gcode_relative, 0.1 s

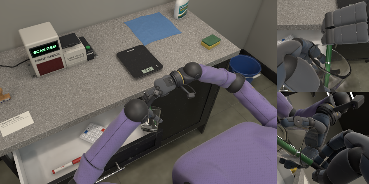R 509 165 1070, 29 70 -65, -30 71 63, 8, tips 17 26 106, 26 49 107, 7 49 107. L 450 182 1035, -21 -62 -75, -86 -25 44, 55, tips 17 -3 106, 26 -74 107, 7 -74 107. Camera 3 504 1790, 57 -34 -75, -50 -87 1

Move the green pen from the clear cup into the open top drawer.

T1 G91 G1 X0.0 Y0.0 Z0.0 A0.0 B0.0 C0.0 S0.0
T1 M100 (thumb) 0.5 2.0 -0.5
T1 M100 (index) 0.0 -1.5 -0.5
T1 M100 (middle) 0.0 -1.0 0.0
T2 G91 G1 X0.0 Y0.0 Z0.0 A0.0 B0.0 C0.0 S40.2
